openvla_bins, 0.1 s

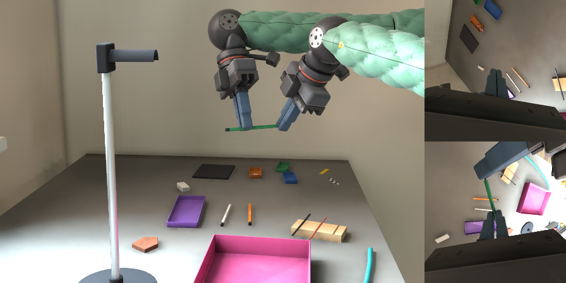R 67 -36 1122, 16 96 -24, 29 -27 -92, 6. L 147 -37 1143, -36 72 59, 29 69 -67, 0. Camera 394, 0 -97 -22

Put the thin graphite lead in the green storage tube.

128 128 128 128 128 128 1 128 128 128 128 128 128 0
